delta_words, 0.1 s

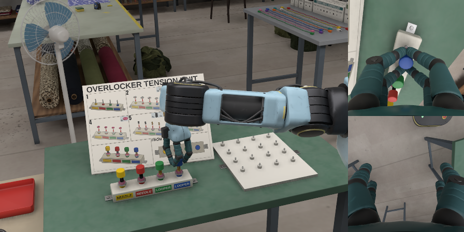R 829 490 1140, 0 100 0, -100 0 3, 112, tips 19 -66 131, 19 66 131, -19 66 131, -19 -66 131. L -24 679 1132, 0 100 0, 53 0 -85, 0, tips 19 7 131, 19 -6 131, -19 -7 131, -19 6 131. Base. Camera 770, -2 42 91, 100 5 0

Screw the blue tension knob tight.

R right 0 tipaway 0 L down 1 ccw 35 open 13t500507500i500491500m500493500r500509500 B500500500
